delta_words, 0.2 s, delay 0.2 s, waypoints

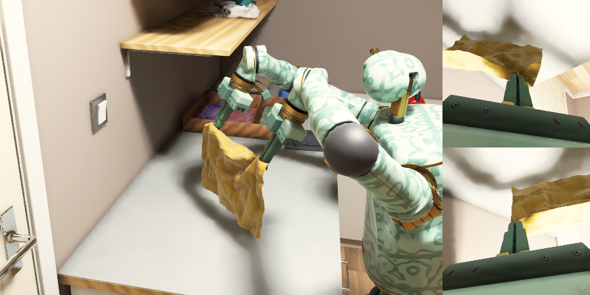R 6 473 1290, -45 89 4, 41 24 -88, 2. L 125 475 1063, -41 91 12, 26 24 -94, 2. Base. Camera 740, 1 39 92, 100 -3 0

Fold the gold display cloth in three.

R left 18 down 1 near 45 tipaway 1 ccw 13 open 1 L right 29 near 11 tipaway 2 ccw 3 tipright 2 open 1 B500499500
